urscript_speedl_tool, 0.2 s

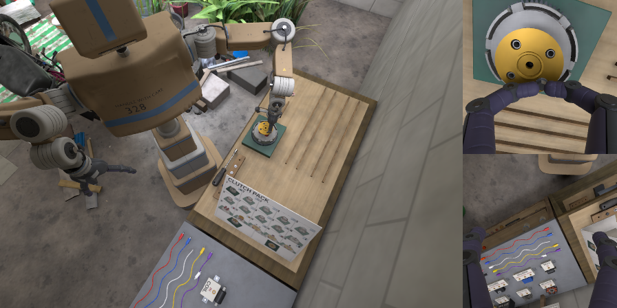R -412 687 197, 0 100 0, 87 0 49, 126, tips 0 -74 146, 0 74 147. L 159 1005 569, 0 100 0, 23 0 97, 4, tips 0 13 130, 0 -8 131. Base. Camera 1961, -4 92 39, 100 4 0

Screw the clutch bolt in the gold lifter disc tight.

speedl(in_tool([0.000, 0.000, 0.000, 0.00, 0.00, 0.00]), a=5) # right
rq_move(0) # right
set_thumb([0.000, 0.000, 0.000]) # right
set_index([0.000, 0.000, 0.000]) # right
speedl(in_tool([0.001, 0.005, 0.000, 0.01, -0.01, 2.18]), a=5) # left
rq_move(255) # left
set_thumb([0.000, -0.005, -0.002]) # left
set_index([0.000, 0.005, -0.005]) # left
set_base([0.000, 0.000, 0.00])
